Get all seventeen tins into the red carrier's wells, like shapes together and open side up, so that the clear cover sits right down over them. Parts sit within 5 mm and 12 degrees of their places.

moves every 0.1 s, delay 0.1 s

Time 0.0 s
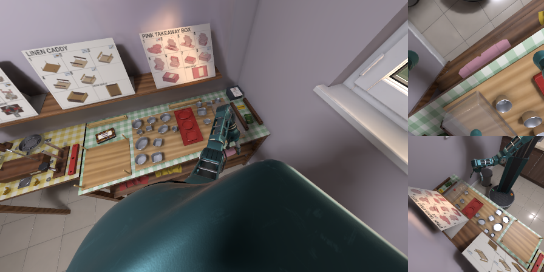C559 R537684347500600500434500575148t500416653i573542653m427542653e507624297 E458559

hold
R496500502500498500500
R490499506501495501500
R480498511502489501500
R470498516502484501500
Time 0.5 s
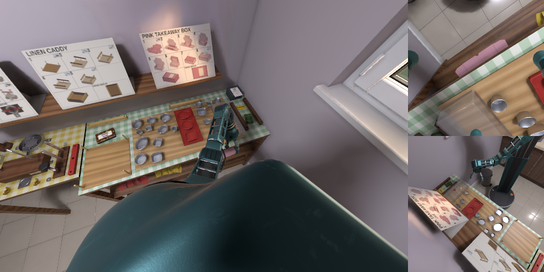C559 R534683349499600501430499571148t500416653i573542653m427542653e506624297 E458559

R460497520503480502500
R454496521503477502500
R451496519503475502500
R450495517503474502500
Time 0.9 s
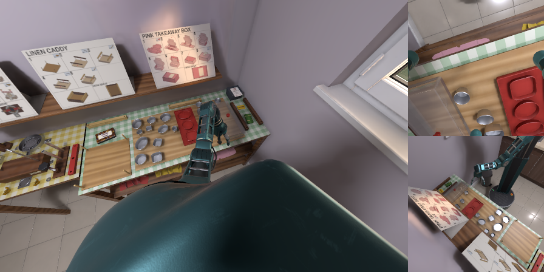C559 R519682357496600504413495549148t500416653i573542653m427542653e498625298 E458559

R449494514503474502500
R448494511503475501500
R447494509503475501500
R447494506503475501500
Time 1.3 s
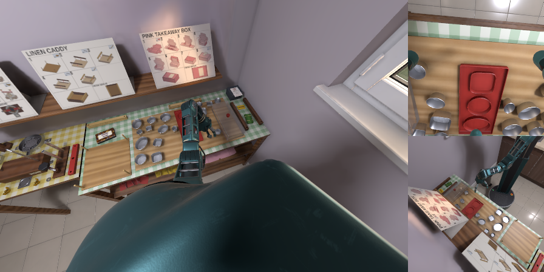C559 R494679364492600506401492507148t500416653i573542653m427542653e487626297 E458559

R447493503504475500500
R447493501504475500500
R448493499503474500500
R448492496503474499500
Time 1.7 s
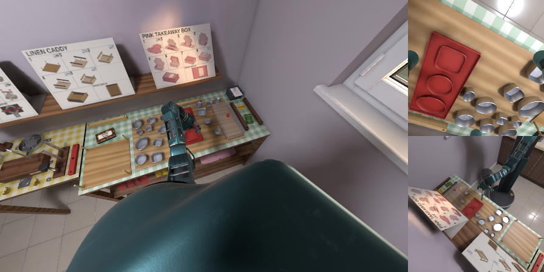C559 R471676366490599507405493469148t500416653i573542653m427542653e478628293 E458559

R447492493504475499500
R448492491504475499500
R449491489504475498500
R449490487505476498500
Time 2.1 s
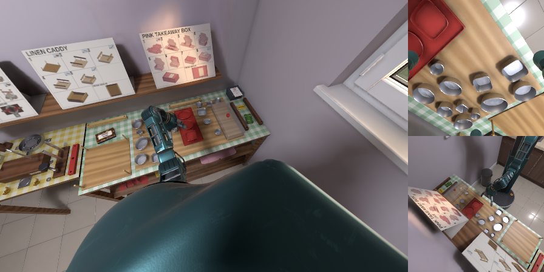C559 R448673363490599509424498435148t500416653i573542653m427542653e469629289 E458559

R450490484505476498500
R451490482505475498500
R451490479505475498500
R452489477506476498500
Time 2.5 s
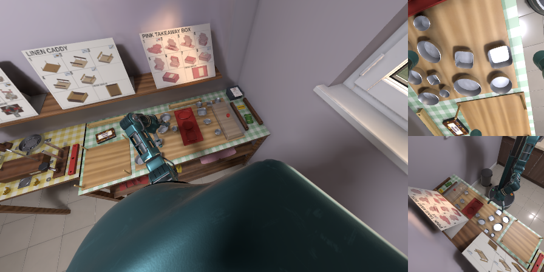C559 R426668356490599512454506412148t500416653i573542653m427542653e462630283 E458559

R454488476507477498500
R455488474507477498500
R456488472507477498500
R458487470507477498500
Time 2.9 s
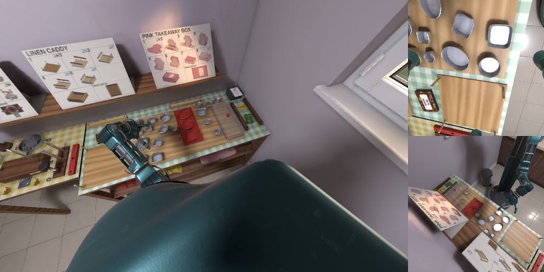C559 R405663345489598519488517402148t500416653i573542653m427542653e456631276 E458559

R459486468508478498500
R460486466509478498500
R462486465509478498500
R464485464509479499500
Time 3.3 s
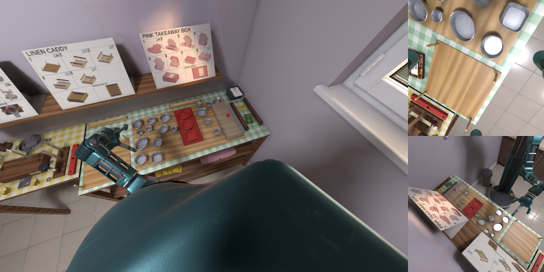C559 R387657332485595527522530407148t500416653i573542653m427542653e451632268 E458559

R468486465508481500500
R473487468508483500500
R480490475506487500500
R487493483504492500500
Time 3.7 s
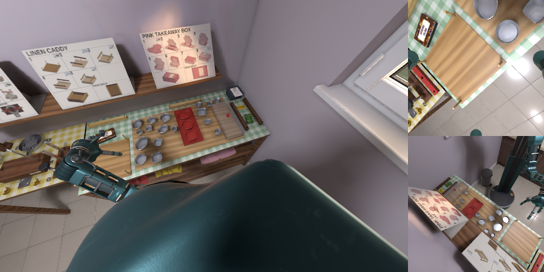C559 R374651318478591534546540421148t500416653i573542653m427542653e449633261 E458559

R493497491502496500500
R497499497
hold
hold
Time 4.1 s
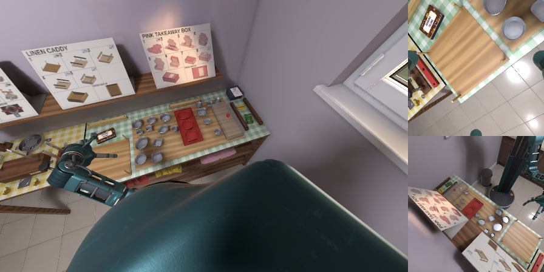C559 R371650314477591536550542425148t500416653i573542653m427542653e449634258 E458559

hold
B504500499
B515500498
B529500495
B542500493
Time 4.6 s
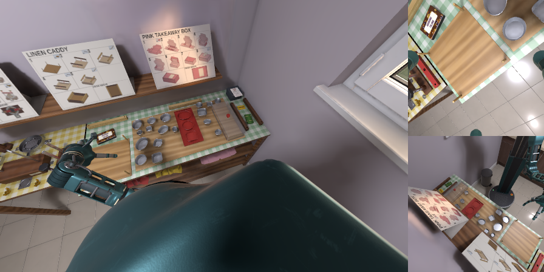C559 R370649315476590536550543425148t500416653i573542653m427542653e447634260 E458559

B551500491
B558499490
B560499489
B558499491
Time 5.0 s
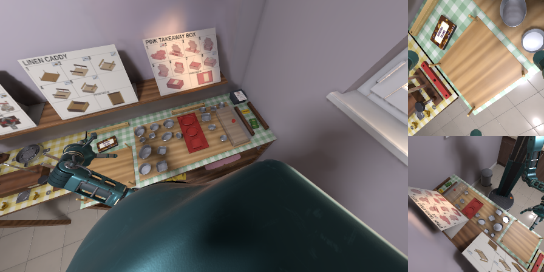C559 R371650314477591535550542425148t500416653i573542653m427542653e449634258 E458559

B553500492
R502498498 B544500493
B533500494
B518500496
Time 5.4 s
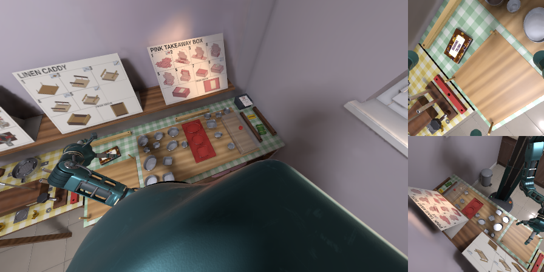C559 R371650314477591535550542424148t500416653i573542653m427542653e449633258 E458559

hold
hold
hold
hold
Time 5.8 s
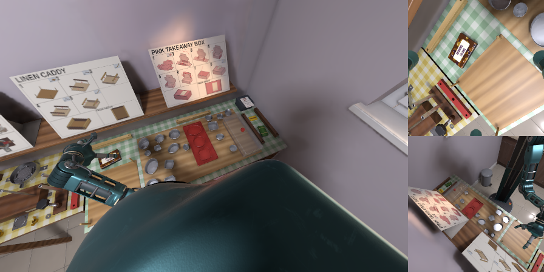C559 R371650314477591535550542424148t500416653i573542653m427542653e449633258 E458559

hold
hold
hold
hold
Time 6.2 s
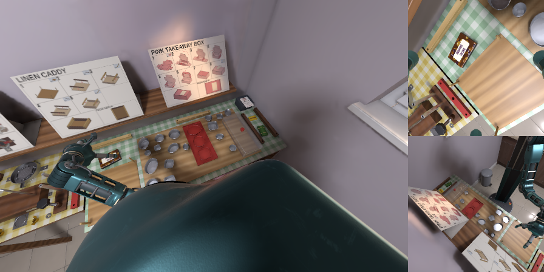C559 R371650314477591535550542424148t500416653i573542653m427542653e449633258 E458559

hold
R501500499
R499505501e500505500
R499512501e500511500
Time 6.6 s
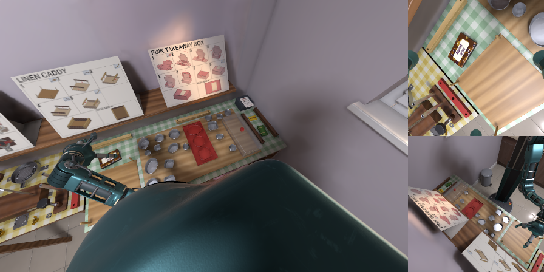C559 R371649314477591535550542425148t500416653i573542653m427542653e448634259 E458559

R500517501e500517500
R500521500e501520500
R500525499e502522499
R500524499e501521499
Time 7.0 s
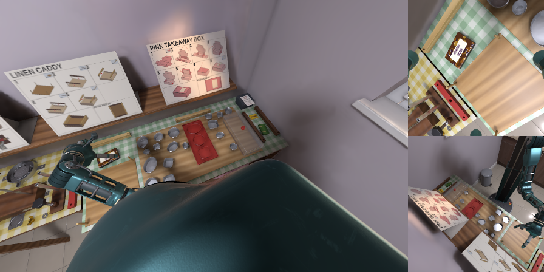C559 R371650314477591535550542425148t500416653i573542653m427542653e449634258 E458559

R500521500e500520500
R500520501e500520500
R500520500e500521500
R501521500e500521500
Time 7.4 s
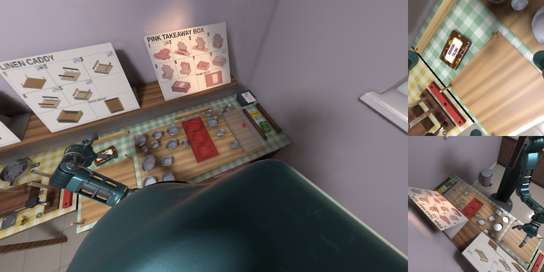C559 R371651314477591535550542425148t500416653i573542653m427542653e449634258 E458559

R501521500e500521500
R500521500e500521500
R500521500e500521500
R500520500e500520500
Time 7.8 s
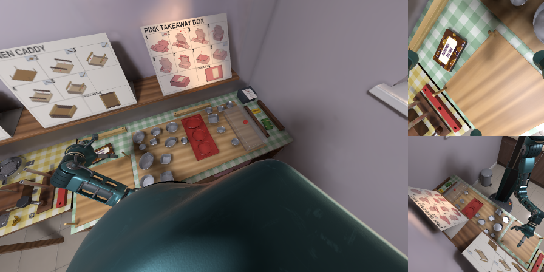C559 R371651314477591535550542425148t500416653i573542653m427542653e449634258 E458559

R500519500e500520500
R500519500e499520500
R500519500e499520500
R500520500e500520500
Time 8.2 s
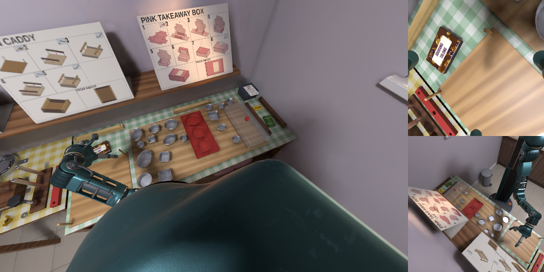C559 R371651314477591535550542425148t500416653i573542653m427542653e449634258 E458559

R500519500e500520500
R500515500e498519501
R500508500e498513501
hold
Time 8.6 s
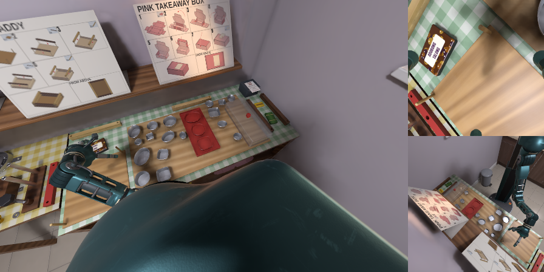C559 R371650314477591535550542424148t500416653i573542653m427542653e449634258 E458559

hold
hold
hold
R506503507500501500500t500502500i499499500m501499500
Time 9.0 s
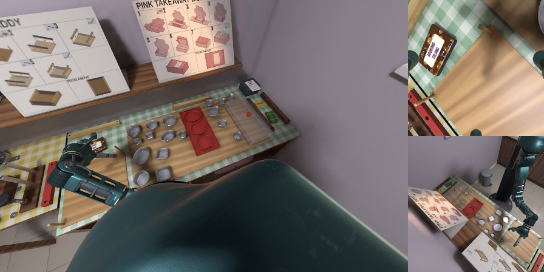C559 R371649314477591535550542425148t500416653i573542653m427542653e448633258 E458559

R512505515500503500500t500507500i494497500m506497500
R520507525499504500500t500512500i490494500m510494500
R527508533499505499500t500506502i491495503m509495503
R531510539499506499500t500498500i500500499m500500499
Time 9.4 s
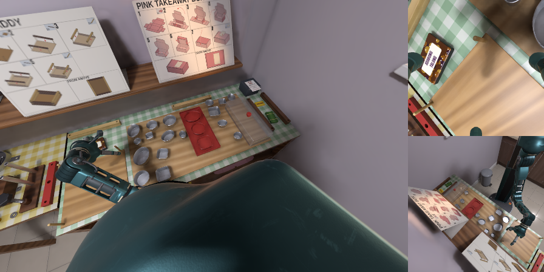C559 R376651320478591536547542423137t500423653i567538653m433538653e451634261 E458559

R533511541499507499500t500499499i499499499m501499499
R533511541499507500500i500500498m500500498
R533511541499507500500t500504499i499499499m502499499
R534511541499507499500t500509502i489494502m511494502
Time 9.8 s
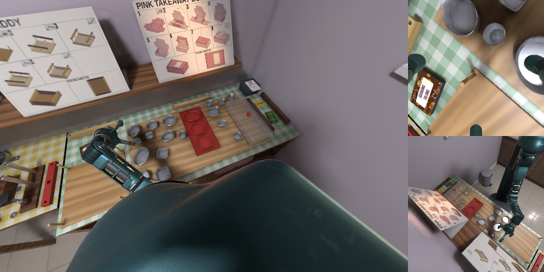C559 R388655335482592536541540418132t500424653i563537653m437537653e457636266 E458559

R533511541499507499500t500518502i477487502m523487502
R533510541500507499500t500500499i502501500m498501500
R533510541500507500500t500494498
R533510541499507500500
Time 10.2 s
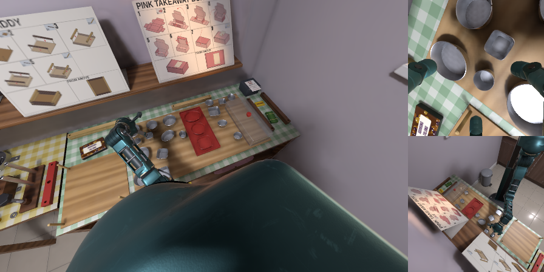C559 R405661355487593536532538413101t500437654i550529655m451529655e461635273 E458559

R533511541499507500500
R534511542500507499500t500499500
R533511541500507499500
R533510541499507500500
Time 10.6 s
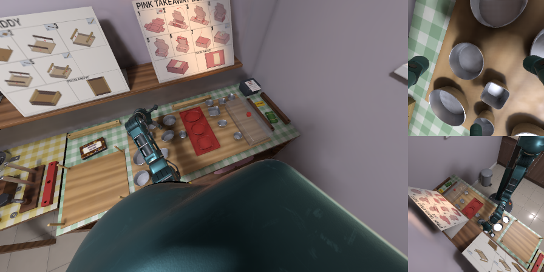C559 R420666373491593535522536410127t500428652i562536653m438536653e464631283 E458559

R533510540499507500500
R531510538500507500500
R528509535500506500500
R521506527500504500500
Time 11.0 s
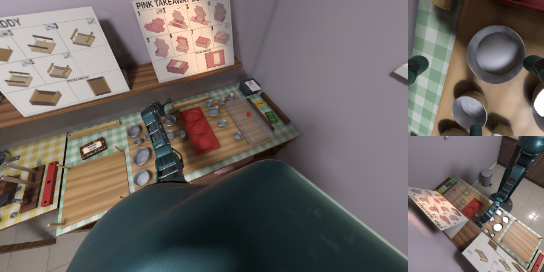C559 R435670390495594534513535407128t500428652i563536653m438536653e467624294 E458559

R514504518500503500500
R507502508
hold
hold
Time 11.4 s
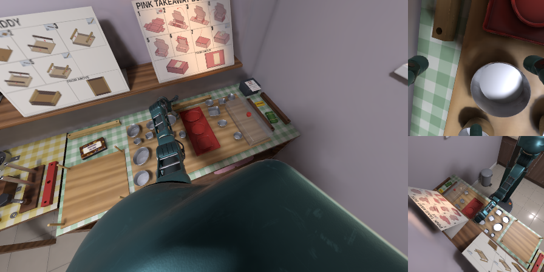C559 R442672399497594534508534406128t500428652i563536653m438536653e468618301 E458559

R500509499t500504500i499499499m502499499
R500518499t500510500i494496499m506496499
R500517499t500512500i490494500m510494500
R500510500t500509500i489494500m511494500
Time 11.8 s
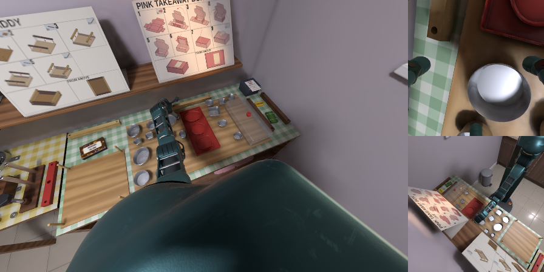C559 R442676399497594534508534406121t500432652i560535652m441534652e468618301 E458559

R500505500t500505500i495497500m505497500
Rt500503500i495497500m504498500
R500500499t500494500m503498500
Rt500497501i492495500m508495500
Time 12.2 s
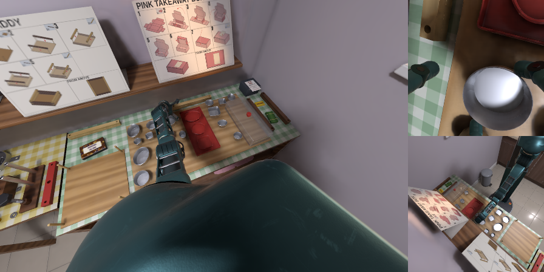C559 R442679399497594534508534406102t500442652i552530652m449530652e468617302 E458559

Rt500503501i487492500m514492500
R500499500t500508500i485491499m516491499
R503493499500501499500t500506500
R507487498500502499500
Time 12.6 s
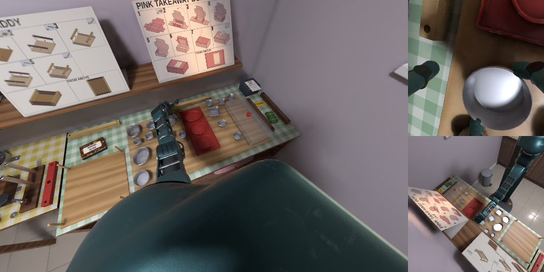C559 R442679398497594534508534406099t500443653i550529652m450529652e468618302 E458559

R517483495500503500500
R529483492500505500500
R539486489500508500500
R545491488500509500500m514492499
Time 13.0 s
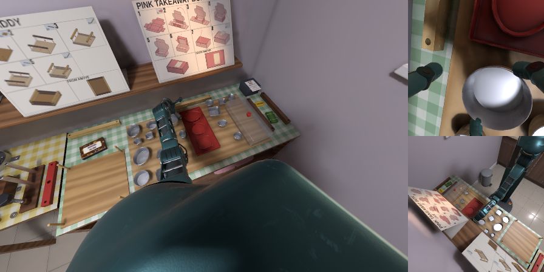C559 R449672396499594535504535406097t500445653i550529652m451529652e472623297 E458559

R547494487500509500500
R547496487499509500500t500499500i486492499
R546499487499509500500t500498499i498499500m501500500
R546502487500510499500
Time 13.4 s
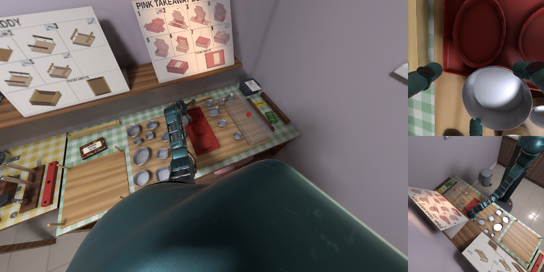C559 R469669390503594534491535407097t500445653i550529652m450529652e480631290 E458559

R543503488500509499500
R537503490500507500500
R528503492500506500500i496498500m503498500
R519503494499504499500m504498500
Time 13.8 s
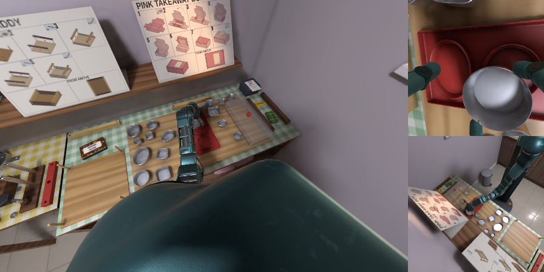C559 R488670385507594534479535409100t500443652i551529652m449530652e486635285 E458559

R510501498
R503500499500501500500i495497501m505497501
hold
hold
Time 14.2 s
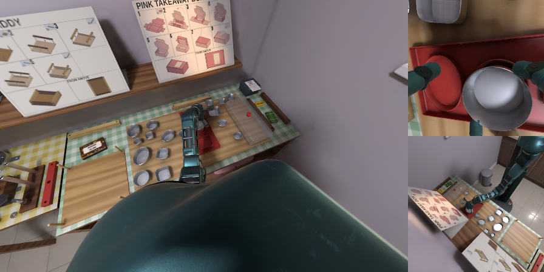C559 R493671383509594533476534409100t500443652i551529652m449529652e488635284 E458559

R500506500m506497500
R501512500i494497500
R501514499m506496500
R501511500i493496500
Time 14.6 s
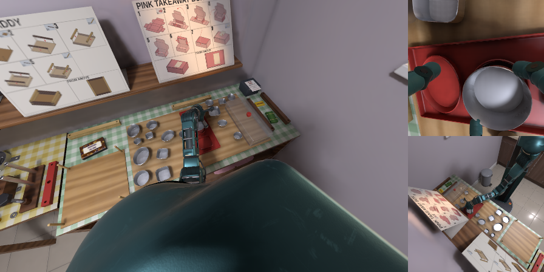C559 R493673383509594533476534409099t500443652i551529653m449529653e488636283 E458559

R500508500m507496499
R500504500
R500502500i493496499
Ri492496499m507496500
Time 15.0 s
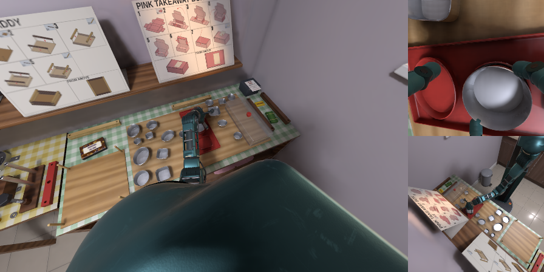C559 R493677383509594533476534409099t500443652i551529653m450529652e488636283 E458559

Rm508496500
Ri492495500
Rt500497500i495497500m505497500
R500499500t500491500i501501501m499500501
R500498500t500488500i505503501m495503501
R500497500i506504501m494504501
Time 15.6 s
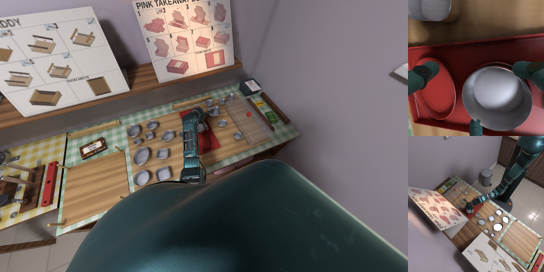C559 R494677383509594533476534409102t500440652i551529652m449529652e488636283 E458559

R499495500t500496500i506504500m494504500
R498490499i505503499m495503499
R496486496
R489488488
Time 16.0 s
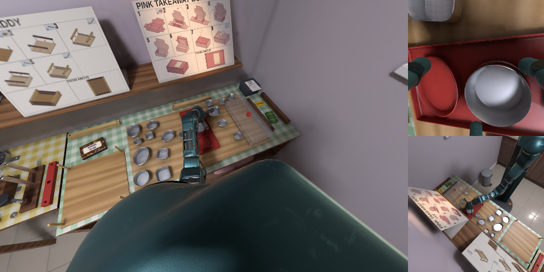C559 R493675383509594533476534409118t500431652i557533653m443533653e488636283 E458559

R481492479499501500500
R473496470
R467498463499501500500
R465499460498501500500
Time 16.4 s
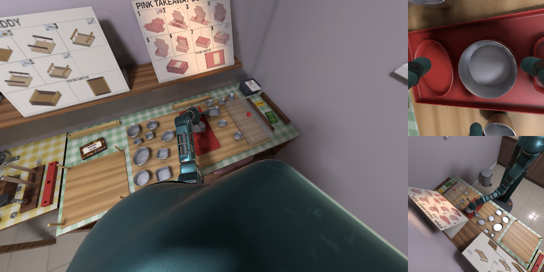C559 R485671375509594533475534409121t500431652i560534652m440534652e485639277 E458559

R464498460498501500500
R464499459498502501500
R464499459
R463499460498501500500
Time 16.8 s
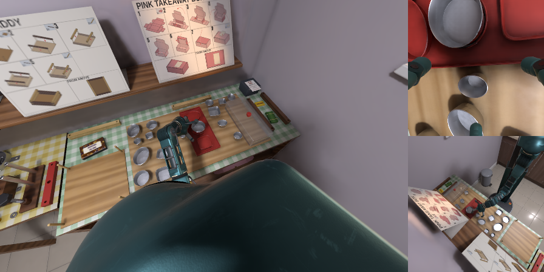C559 R470670357509595531473532409121t500431652i560534652m440534652e482643265 E458559

R463499460498501500500
R463499459498501501500
R463499459498501501500
R463499459497501500500
